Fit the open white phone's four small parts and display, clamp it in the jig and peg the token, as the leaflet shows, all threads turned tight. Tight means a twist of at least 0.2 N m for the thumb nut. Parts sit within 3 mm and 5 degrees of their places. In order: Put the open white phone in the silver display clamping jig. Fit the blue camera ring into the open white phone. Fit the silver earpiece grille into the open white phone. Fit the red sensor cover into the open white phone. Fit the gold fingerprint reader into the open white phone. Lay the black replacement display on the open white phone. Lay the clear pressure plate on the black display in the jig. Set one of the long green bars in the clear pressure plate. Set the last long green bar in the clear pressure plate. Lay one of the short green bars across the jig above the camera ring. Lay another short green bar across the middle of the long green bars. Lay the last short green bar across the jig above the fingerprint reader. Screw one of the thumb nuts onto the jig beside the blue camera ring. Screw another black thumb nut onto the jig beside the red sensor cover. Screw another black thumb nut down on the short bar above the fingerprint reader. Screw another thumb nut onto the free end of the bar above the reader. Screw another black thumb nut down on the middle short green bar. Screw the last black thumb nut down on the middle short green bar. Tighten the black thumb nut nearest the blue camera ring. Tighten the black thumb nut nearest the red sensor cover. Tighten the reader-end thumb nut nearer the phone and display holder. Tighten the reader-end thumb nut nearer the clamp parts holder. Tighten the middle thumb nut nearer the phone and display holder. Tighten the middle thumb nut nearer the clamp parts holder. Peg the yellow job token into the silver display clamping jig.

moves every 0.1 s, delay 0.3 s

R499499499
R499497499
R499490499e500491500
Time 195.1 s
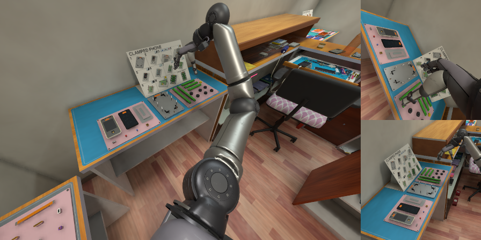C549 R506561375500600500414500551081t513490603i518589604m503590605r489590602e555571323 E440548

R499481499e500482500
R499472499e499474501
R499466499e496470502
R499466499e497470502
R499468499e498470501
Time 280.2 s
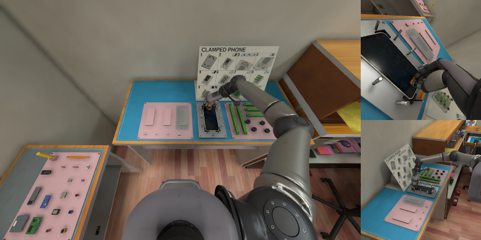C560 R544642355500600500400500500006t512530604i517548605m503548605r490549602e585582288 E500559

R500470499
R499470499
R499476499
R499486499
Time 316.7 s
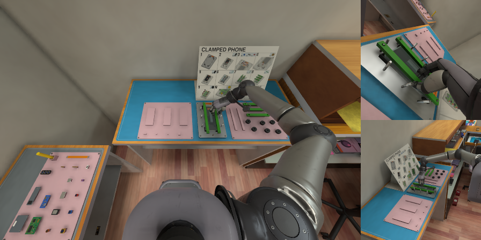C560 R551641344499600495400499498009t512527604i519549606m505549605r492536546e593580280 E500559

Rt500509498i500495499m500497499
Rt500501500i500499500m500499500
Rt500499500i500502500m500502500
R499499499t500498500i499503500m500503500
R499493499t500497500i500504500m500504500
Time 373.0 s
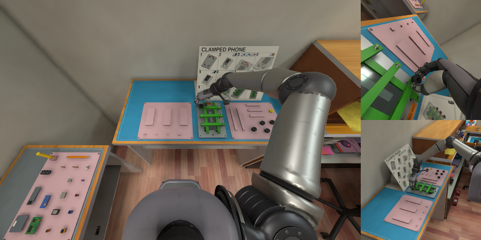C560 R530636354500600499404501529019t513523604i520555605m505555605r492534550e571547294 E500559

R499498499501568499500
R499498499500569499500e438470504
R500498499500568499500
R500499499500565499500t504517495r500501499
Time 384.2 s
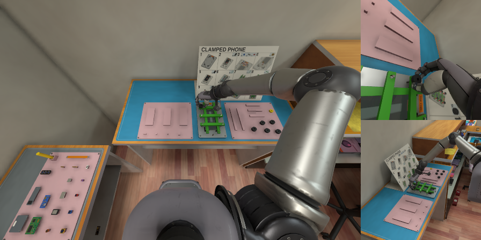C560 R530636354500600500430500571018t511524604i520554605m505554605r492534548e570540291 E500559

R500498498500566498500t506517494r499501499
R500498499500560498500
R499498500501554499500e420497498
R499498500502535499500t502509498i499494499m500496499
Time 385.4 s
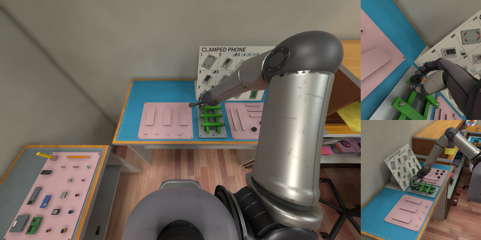C560 R530636354500600499483500599027t512520605i521559606m505559605r492535547e554532293 E500559

R502500499501431500500r500499504
R501500499500432500500r500500503
R500499499500432500500
R500499499500432500500t500504500i500497500m500497500
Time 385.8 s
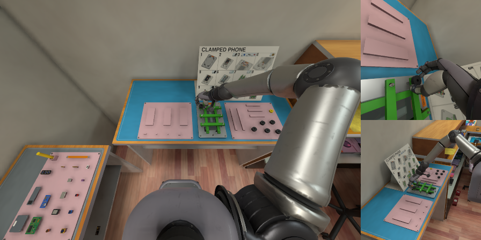C560 R530636354500600500419500559030t512518605i520561605m505560605r492534554e571542292 E500559

R500499498500432500500t500505500i500496500m500495500
R500499498500434500500t500505500i500496500m500495500
R499499498499451500500t500505500i500496500m500495500
R499499498499472500500t500504500i500496500m500499500
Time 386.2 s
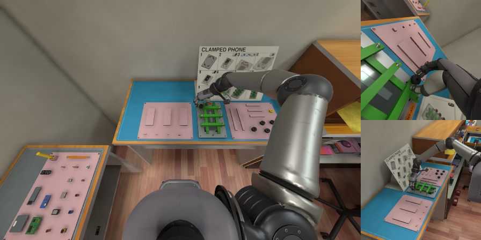C560 R531636354500600501403501477023t512522605i520558605m505557605r492534555e568555298 E500559

Rt500502499i500499500m500499499
Rt501509497i500497499m500496498r500500499
Rt502515495i499494498m500493497r500500497
R499499498500500500500t502517495i499493498m500492497
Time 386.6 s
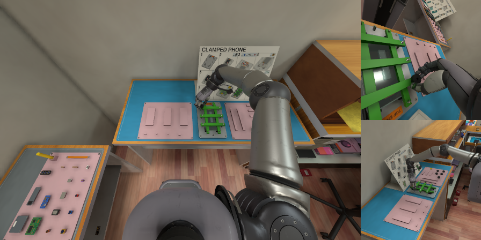C560 R531636354500600500415500447021t512523605i520556605m505555605r492534555e560562303 E500559

R499498498500510500500i499493498m500492497
R499498498500530500500r500500498
R499498498500550500500i499493498r500500498
R499498498500562500500t503516495r500500498
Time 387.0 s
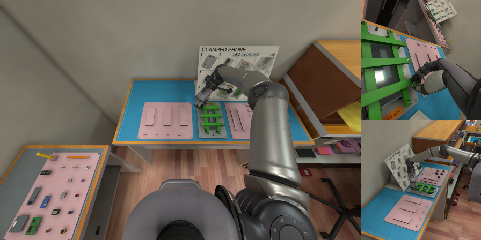C560 R531636354500600500415500447018t512524604i520556605m505554605r492534552e560562302 E500559

R499498498500567500500
R499498498500569501500t504516495r500500498
R499498498500569501500
R498498498500569501500
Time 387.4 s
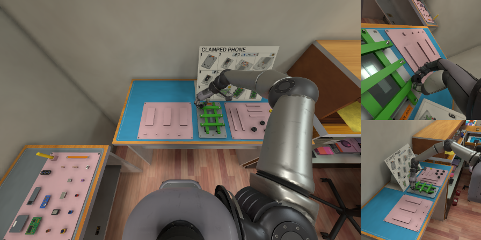C560 R531636354501600500401501513018t511525604i520555605m506555605r492534550e570552296 E500559

R498498499500569500500r499501499
R499498499501569500500
R499498499501569499500e438466503
R499498499501569499500t505517495r500501499
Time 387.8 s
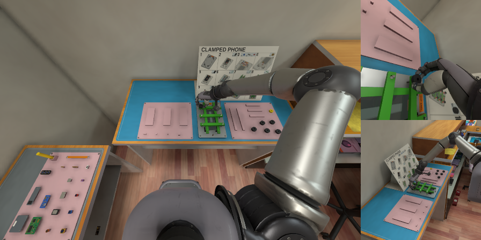C560 R530636354500600499431500572018t511524604i520555605m506554605r492534548e569540292 E500559

R500498499500566499500
R500498499500560499500e405489498
R500498500501554499500e424498497
R499498500501533499500t502508498i499496499m500496499
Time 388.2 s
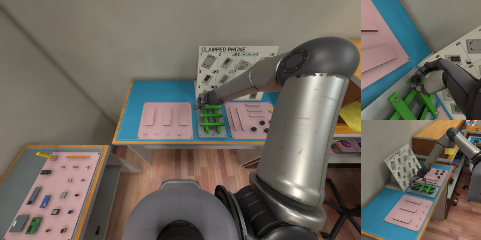C560 R530636354499600499499501600018t511525604i520555605m506555605r491536547e548530293 E500559

R499498499501501499500t499500500i500499500m500501500e508500501
R499498500500471500500t499499500i500501500m500501500e549500503
R499499499500450500500t499498500i500503500m500503500
R499499499500439501500t499497500i500504500m500504500
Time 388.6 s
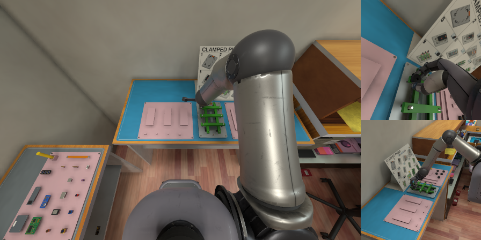C560 R531636354501600500537500593020t512523605i520556605m506556605r491536547e532530292 E500559

R499499499500434501500
R499499499501432500500t500498500i500500499
R500499499501431500500i500499500
R501500499501431500500t500498500r500500501e543536500
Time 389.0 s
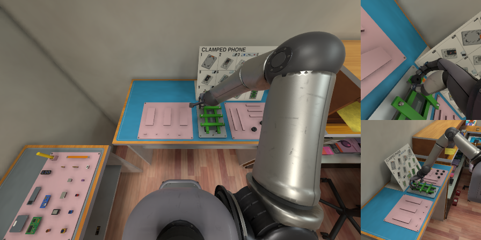C560 R530636354500600499481501598027t511520605i520560605m506559605r491536547e555532293 E500559

R502500499500431500500t501498500i500500501r500499504
R502499499500432500500i500501500
R501499499500432500500m500501500r500499505
R500499499500432500500t501505500i500496500m500496500r500499505
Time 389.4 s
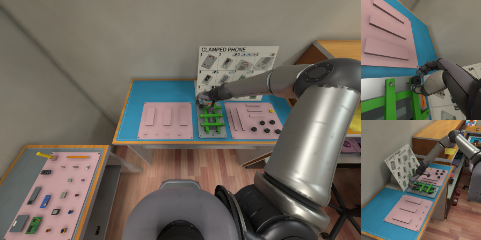C560 R530636354500600500413500549029t512518605i520559605m506560605r491535550e571542292 E500559

R500500498500432500500t500506500m500495500
R499499498499435500500t500506500i500496500
R499499498499453500500t500505500i500495500m500495500
Rt500502499i500498499m500499499
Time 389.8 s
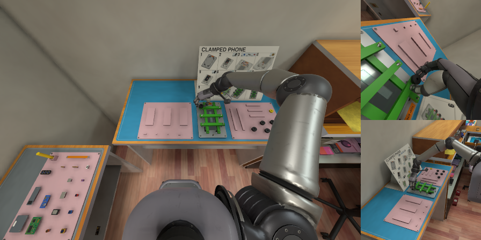C560 R531636354500600501401500484023t513521605i520557605m506557605r491534555e567555299 E500559

Rt501509497i499495498m499496498r500500499
Rt501515495i499493498m499494497r500500497
Rt502517495i499492498m500493498
R499498498500500500500i499491498
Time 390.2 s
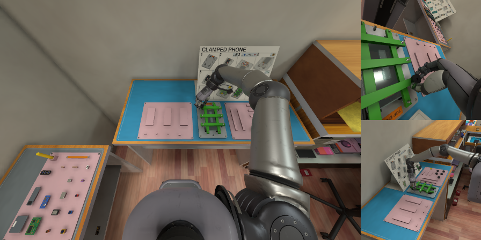C560 R531636354500600500416500446019t512524604i520556605m505555605r491534555e560562303 E500559

R499498498500511500500r500500498
R499498498500532500500m500493497r500500498
R500498498500551500500r500500498
R500498498500563500500
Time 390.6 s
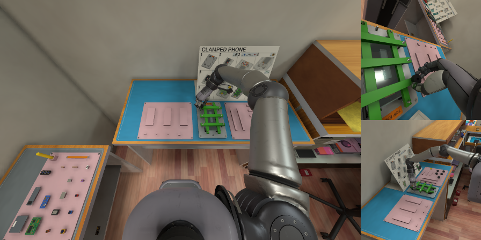C560 R531636354500600500413500450018t512524604i520555605m506554605r491534552e560562302 E500559

R499498498500568500500r500501498
R499498498500570501500
R499498498500570501500
R499498498501569501500t504516495r500501498
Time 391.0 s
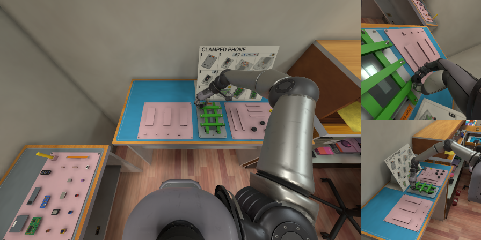C560 R531636354501600500400501505018t511524604i520555605m506554605r491534550e570552296 E500559

R498498499500569500500
R499498499500569500500
R499498499500569499500e437466504
R499498499501569499500
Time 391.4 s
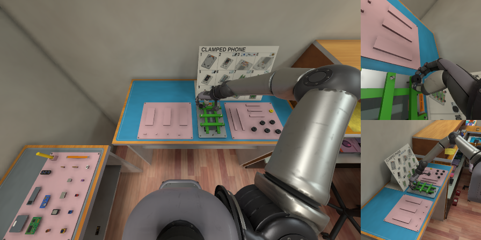C560 R530636354500600500432500574018t511524604i520554605m506554605r491536547e569540291 E500559

R500498499501565498500
R500498498500559498500
R500498499501553499500t505516495i499493498r500501500e422498496
R499498499501540499500t502508498i499496499m500497499
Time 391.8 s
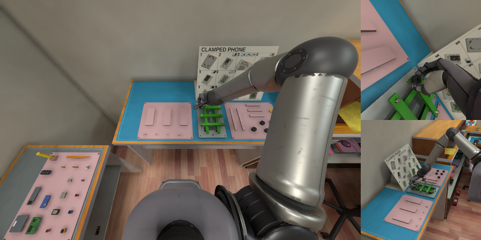C560 R531636354500600499510501599018t511524604i520555605m506554605r491536547e548530293 E500559

R499499499501524500500t499500500i500499500m500501500r500499500
R500499500500501500500t499498500i500501500m500502500r500499500e498500500
R500500499500478500500t499497500i500503500m500503500e530497503
R499500499500460500500t500497500i500504500m500504500e559498503
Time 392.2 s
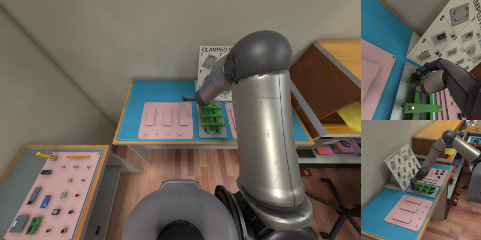C560 R531636354500600500550500587020t511523604i520555606m506555605r491536547e529530292 E500559

R499500499500446501500t500497500i500504500
R499500499500438501500t501497500r500499502
R499499499500434500500t501498500m500501500r500499504
R499499499501432500500t501499500r500499505
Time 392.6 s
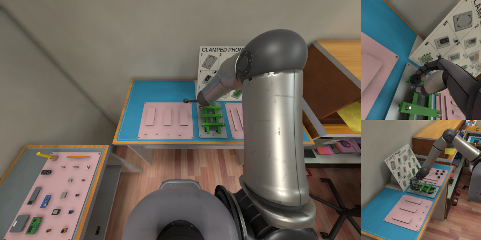C560 R531636354500600500518500598027t511520604i520559605m506559605r491535547e542530293 E500559

R500499499501432500500t501500500m500501500r500499505
R501499499500431500500r500500504e544536500
R502499499500431500500r500500503
R501499499500431500500
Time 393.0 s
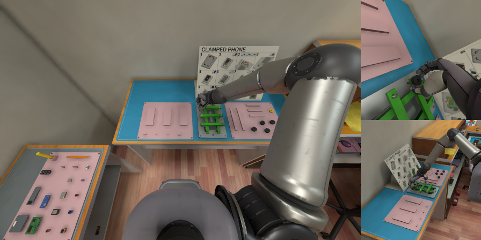C560 R530636354500600500446500584030t512518604i520560605m506560605r491534552e566537292 E500559

R500500499500432500500
R501500498500432500500t500504500i500495500m499496500
R500499498500432500500t500505500
R500499498500436501500t500505500i500494500m500496500
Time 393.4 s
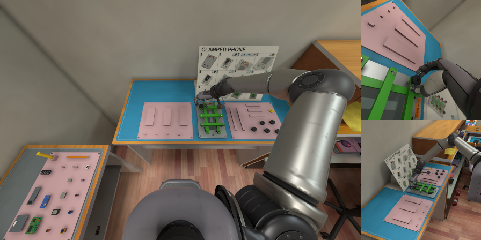C560 R530636355501600500401500513030t512518604i520560605m506560605r491534555e572549295 E500559

R499498498499453501500t500504500i500494500m500496500
Rt500504500i500499499m500496500
Rt500501500i499497499m500501500
Rt501508498i499495498m500498499r500500499
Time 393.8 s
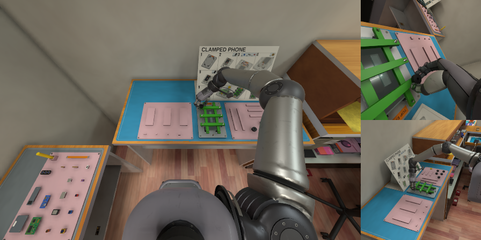C560 R531636354500600500411500454021t512522605i520556606m505556605r491534555e562561302 E500559

Rt501513496i499492498m500495498r500500497
Rt501512496
R499499499500511499500t501512496i499492498m500493497
R499499499501531499500r500500498
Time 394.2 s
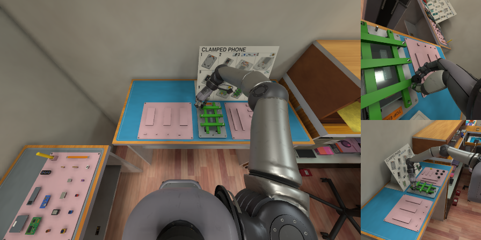C560 R531636354499600500416499446019t512524604i520555605m505556605r491534554e560563303 E500559

R499499499501550500500t501513497m500494498r500500498
R499498499501561500500t502513496r500500498
R499498499500565501500t502515496i498492498m500493498r500500498e529462476
R499498499500566501500t503517495i498491498m500492497r500501498
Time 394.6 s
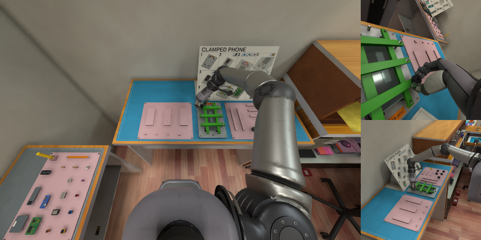C560 R531636354501600500405501469018t512524604i521554605m505555605r491534551e565558300 E500559

R499499499500566501500r500501498
R499499499500567500500r500501498
R499499499500567500500
R499499499500567499500
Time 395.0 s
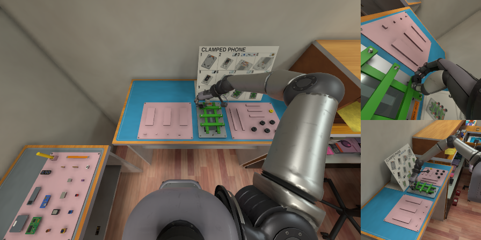C560 R530636354500600500413500549018t512524604i521553606m505555605r491535548e573546293 E500559

R500499499501555499500
R501499499501535499500
hold
hold
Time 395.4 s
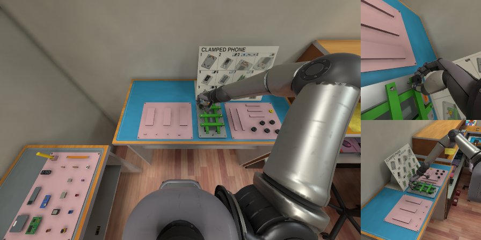C560 R530636354500600499459500591018t511524604i521553606m505555605r491535547e562535292 E500559

hold
hold
Rt502512497i498493498m500494498r500501500
Rt501504499i499497499m500498499
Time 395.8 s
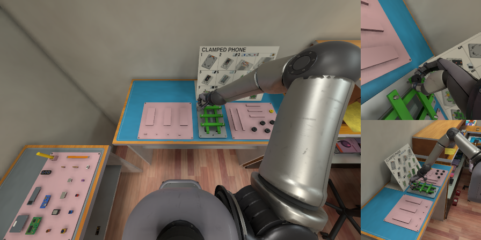C560 R531636354500600500473500596018t512524604i521554606m505555605r491535547e559533292 E500559

Rt500499500i500501500m500501500r500499500
R499498499t500498500i500502500m500502500r500499500
R499492499t500497500i500503500m500503500
R500485499t500496500i500504500m500504500
R507475496500498500500t500495500i499507499m500506500r500499504
R517468491500494500500t500497500i499503499m500502500
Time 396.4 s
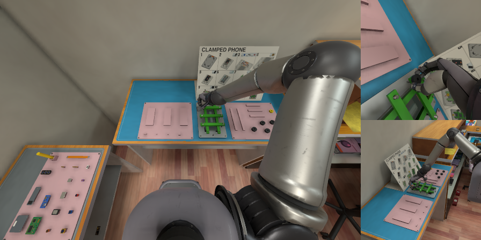C560 R531636354500600500472500596022t513522605i521557606m505557605r491535547e559533292 E500559

R535473483500488500500t500497500i499503500m500502500r500499505
R550483477500483500500r500500505
R561494472500479500500
R565498470500477500500
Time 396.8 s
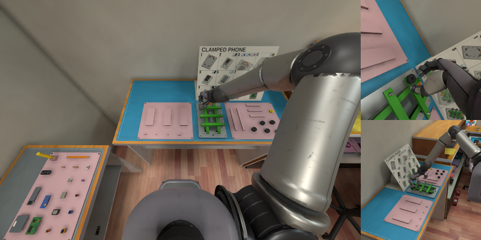C560 R534629353500600500469500595031t512518604i520562605m505562605r491534551e563527286 E500559

R565500469500477500500e555516460
R564500469499477499500e545516461
R564500469499477499500e538517464
R564500470499477499500e534519466
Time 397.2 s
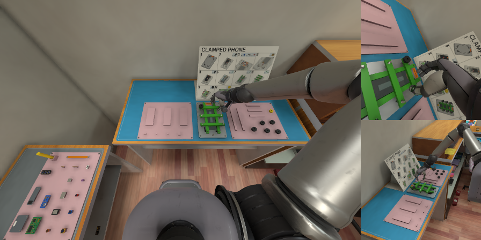C560 R553626344500600501448499586034t512517604i520563606m506563605r491534555e583530273 E500559

R566500470500477500500e530521469
R565501470500478500500
R562504471500479500500
R556509473499481499500
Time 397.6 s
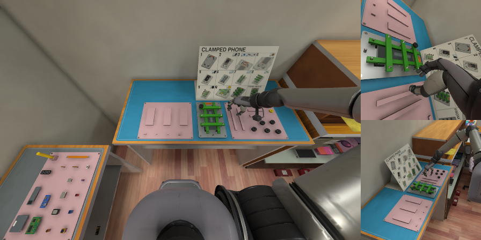C560 R574626335500600500428500569034t512516604i520563606m505563605r491534555e595536262 E500559

R544517479499484499500
R531523485499489499500
R519529491499493500500
R511531494500496500500
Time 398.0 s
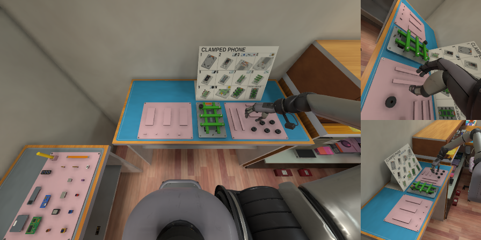C559 R596629325500600501413500549034t512516604i520563606m505563605r491534555e601544257 E500559

R505529497
R502524498
R500515500500500499500
R499507500
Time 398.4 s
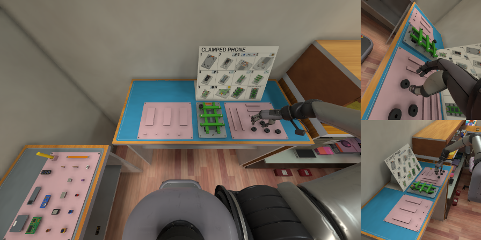C560 R601637322499600500410500543034t512516604i520563606m505563605r491534555e603552258 E500559

hold
hold
hold
hold
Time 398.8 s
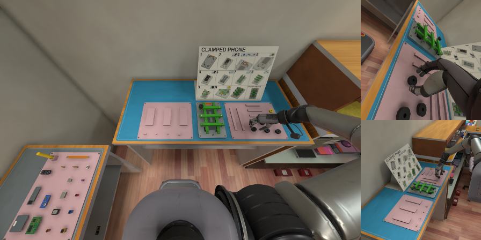C560 R602642322500600500410500543034t512516604i520563606m505563605r491534555e604554260 E500559

R499504500
R499508500
R499512499
R499512499t500505500i500494500m500496500
R499508500i500493500m500495500
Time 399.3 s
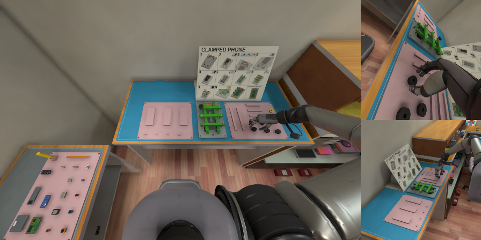C559 R602643322500600500410500543034t512516604i520563606m505563605r491534555e604555260 E500559

R499504500t500505500i500493499m500495500
Rt500504500i500493499m500495500
Rt500504500i500494500m500495500
Rt500499500i499500500m500495500
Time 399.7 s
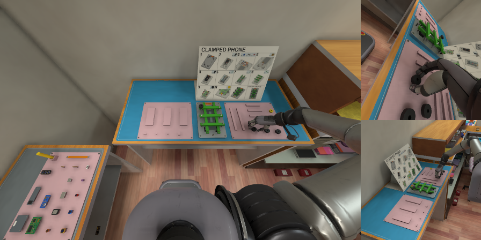C560 R602647322500600500410500543025t512520604i520558606m505559605r491534555e604557261 E500559

Ri499501500m500497500
R499495499t501507499i499496499m500498499
R499491499t501514497i500493498m500497498r500500498
R499487499t501511498i500495499m500498499
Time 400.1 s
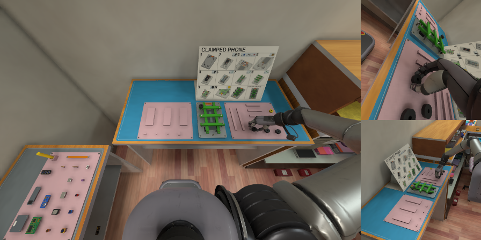C559 R602647322500600500410500543022t512520605i520555606m505554606r491534555e604557261 E500559

R499486500t501510497i499494498m500497498r500500498
R499490500t501510497m499496498r500500498
R499494500r500500498
Rr500500498
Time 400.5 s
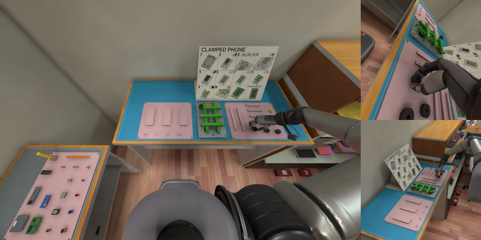C560 R602644322500600500410500543019t512523605i520554606m506554605r491534553e604555260 E500559

Rm500497499r500500498
hold
Rr500501498
R499495500
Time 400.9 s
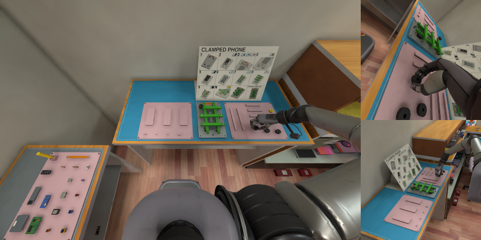C560 R602642322500600500410500543019t512523604i520554605m505554605r491534550e604554259 E500559

R499490500
R497479501500499500500r500501498
R495467502500498500500
R488459507500495500500
R479457513500490500500
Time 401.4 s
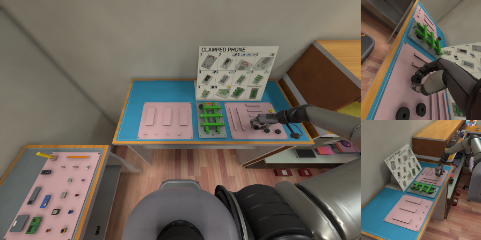C560 R602641322500600500410500543019t512523604i520554605m505554605r491535549e603553259 E500559

R469464521499485500500
R461475527498480500500
R455487532498478500500
R452494534498476500500
